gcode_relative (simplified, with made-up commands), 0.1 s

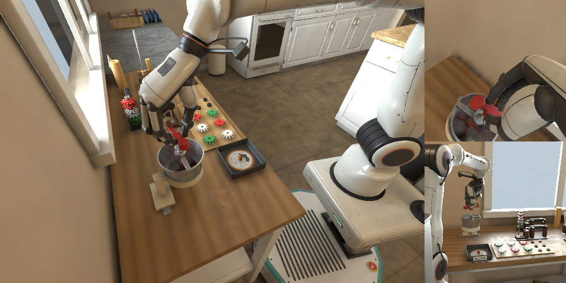R 641 -76 1069, -2 1 -100, 93 37 -2, 17, tips 22 47 176, 33 86 177, 9 86 178, -14 60 80, -31 60 72. Camera 623 316 1414, -13 -71 -70, -98 19 -1

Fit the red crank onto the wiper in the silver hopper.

G91 G1 X-0.1 Y0.5 Z-6.0 A0.0 B0.0 C0.0 S2.2
